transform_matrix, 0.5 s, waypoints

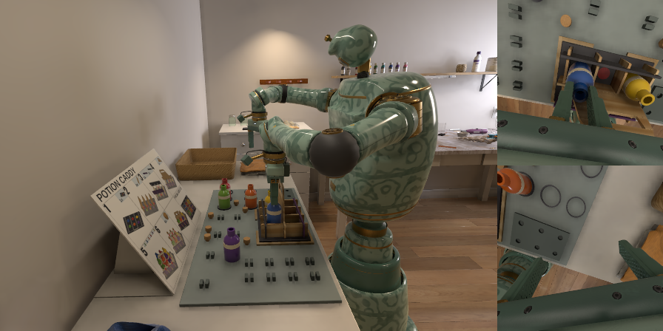R 414 -214 205, 0 0 -100, 57 -82 0, 110. L 390 176 136, 0 0 -100, -1 -100 0, 21. Base. Camera 470 970 496, -1 -95 -30, -100 1 -3
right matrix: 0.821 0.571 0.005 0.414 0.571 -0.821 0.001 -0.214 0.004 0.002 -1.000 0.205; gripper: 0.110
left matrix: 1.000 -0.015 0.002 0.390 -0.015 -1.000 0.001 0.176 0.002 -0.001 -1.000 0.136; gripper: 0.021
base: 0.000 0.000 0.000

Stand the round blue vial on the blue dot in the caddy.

right matrix: 0.821 0.571 0.005 0.413 0.571 -0.821 0.001 -0.214 0.004 0.002 -1.000 0.205
left matrix: 1.000 -0.015 0.004 0.390 -0.015 -1.000 -0.001 0.176 0.004 0.001 -1.000 0.110; gripper: 0.000
